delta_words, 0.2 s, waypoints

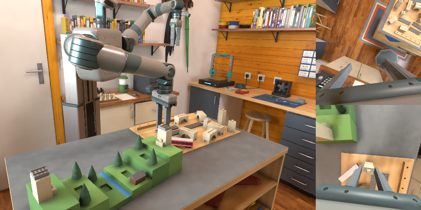R 37 391 930, 1 100 0, -56 0 83, 47. L 123 36 1611, 0 100 0, -35 0 -94, 128. Base. Camera 470, 1 29 96, 100 -4 0

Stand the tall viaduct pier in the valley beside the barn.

R down 12 away 1 tipaway 0 L right 0 tipaway 0 B500500500
